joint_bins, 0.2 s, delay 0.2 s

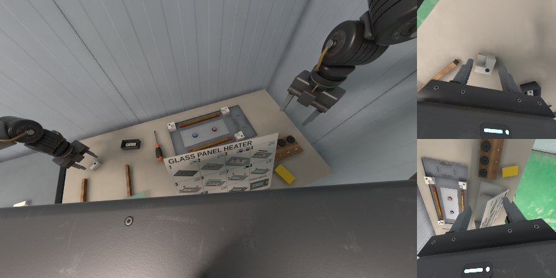R joints 132 46 -119 136 -72 22 48, 388 -299 1198, 0 0 -100, -79 -62 0, 70. L joints 78 73 -112 91 -56 -4 -14, 395 568 899, 0 0 -100, 85 -53 0, 58. Torso joints 870. Base. Camera 117 -4 1548, 49 -3 -87, -6 -100 0

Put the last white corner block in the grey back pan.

128 128 128 128 128 128 128 161 126 127 127 129 128 127 127 135 128 128 128 128
